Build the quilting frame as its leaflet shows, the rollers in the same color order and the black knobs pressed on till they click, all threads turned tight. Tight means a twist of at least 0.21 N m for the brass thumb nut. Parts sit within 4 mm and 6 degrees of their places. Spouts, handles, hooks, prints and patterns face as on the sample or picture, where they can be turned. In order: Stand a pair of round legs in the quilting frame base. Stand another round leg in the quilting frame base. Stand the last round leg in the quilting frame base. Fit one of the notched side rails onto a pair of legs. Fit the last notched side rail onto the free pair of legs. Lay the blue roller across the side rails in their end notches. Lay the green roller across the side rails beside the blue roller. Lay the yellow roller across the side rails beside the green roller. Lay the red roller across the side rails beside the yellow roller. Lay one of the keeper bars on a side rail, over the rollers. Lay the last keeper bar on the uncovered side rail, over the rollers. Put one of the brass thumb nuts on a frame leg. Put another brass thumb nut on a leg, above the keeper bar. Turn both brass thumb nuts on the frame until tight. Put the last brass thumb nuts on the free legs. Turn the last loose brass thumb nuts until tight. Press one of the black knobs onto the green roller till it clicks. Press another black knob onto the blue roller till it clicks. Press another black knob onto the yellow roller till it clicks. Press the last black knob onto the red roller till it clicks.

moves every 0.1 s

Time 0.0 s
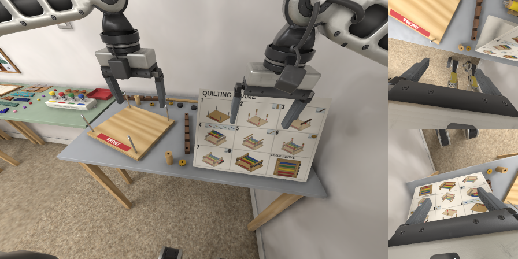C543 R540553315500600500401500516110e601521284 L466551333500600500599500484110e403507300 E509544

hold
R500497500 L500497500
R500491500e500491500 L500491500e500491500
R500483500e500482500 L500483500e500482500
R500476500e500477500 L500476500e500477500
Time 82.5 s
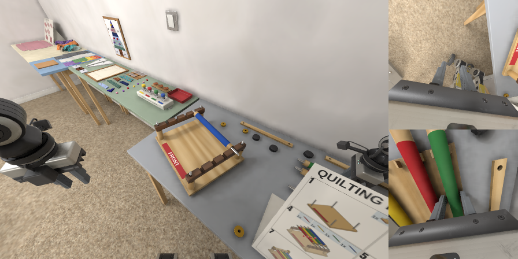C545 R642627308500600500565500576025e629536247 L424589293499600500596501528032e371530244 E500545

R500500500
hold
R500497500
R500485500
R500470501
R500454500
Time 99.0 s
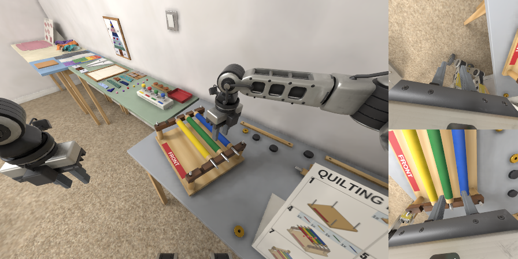C545 R529593337499600500581500558039e591533301 L424589293500600500596500528032e371530244 E500545

R557501480500496499500
R557501480500496499500
R556501480499496500500e543495461
R556500481499496500500
R556499481500496500500
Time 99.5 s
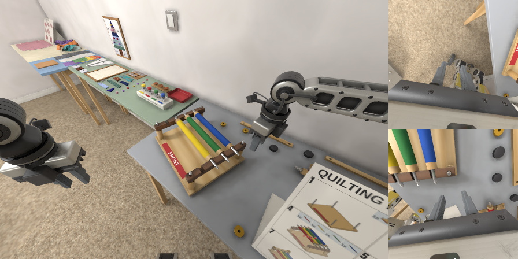C545 R559593326500600500577500564039e615531280 L424589293500600500596500528032e371530244 E500545

R556500480500497499500
R556500480499497499500
R556500481499496500500
R557500481500496500500
R557500480500496499500
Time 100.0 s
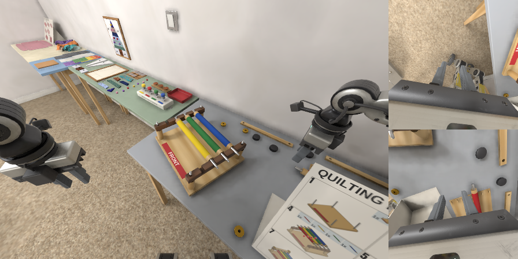C545 R590593315500600500572500569039e628531254 L424589293500600500596500528032e371530244 E500545

R556500480500496499500
R556500481500496500500
R556500481500497500500
R556501481499497500500
R555501481499496499500
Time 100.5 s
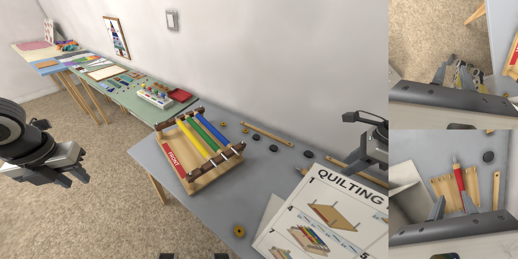C545 R620593304500600500568500574039e631529233 L424589293500600500596500528032e371530244 E500545

R546506484500496499500
R529516490
R514519495
hold
hold
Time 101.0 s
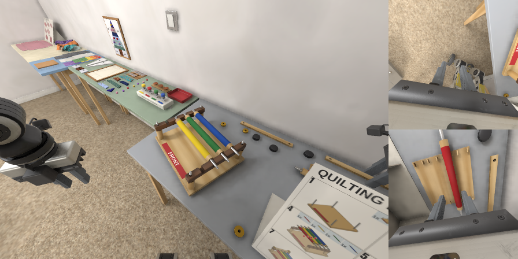C545 R634599298500600500565500576039e630529228 L424589293499600500596501528032e371530244 E500545

hold
hold
hold
R500500501
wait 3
R500512500
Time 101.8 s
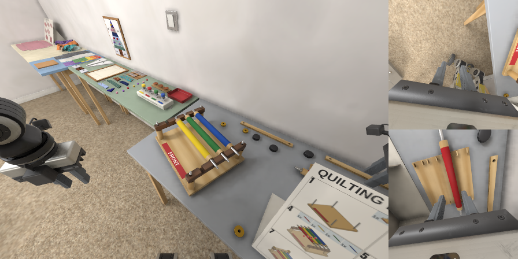C545 R634599299500600500565500576039e631529228 L424589293499600500596500528032e371530244 E500545

R500525500
R500537500500499501500
R500543500
R500542500
R500537500
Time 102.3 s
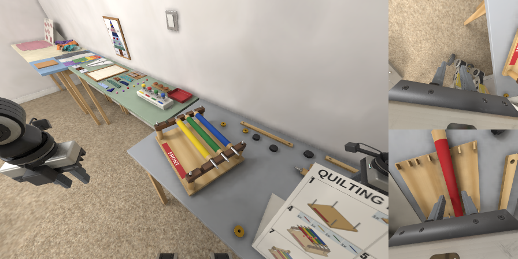C545 R634620299499600500564501577039e631531235 L424589293499600500596500528032e371530244 E500545

R500528500
R500519500
R500509500
hold
hold
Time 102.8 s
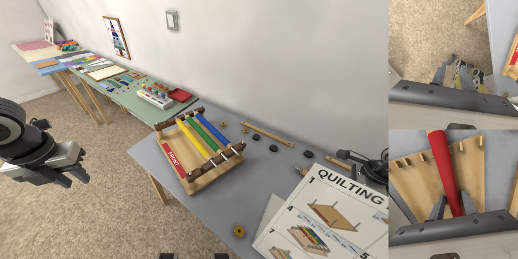C545 R634627299500600500564500577039e631532239 L424589293499600500596500528032e371530244 E500545

R500499500500500500461
hold
hold
hold
R500497500
R500484500
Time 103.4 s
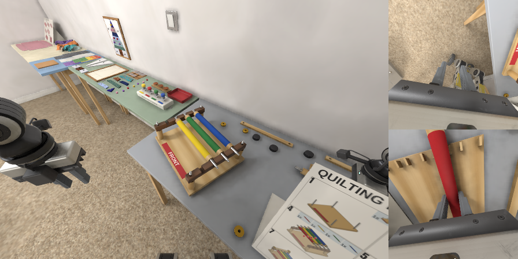C545 R634626299499600500564501577025e631532238 L424589293499600500596501528032e371530244 E500545

R500467500
R500451500
R498442500
R492440502
R483445505500501500500
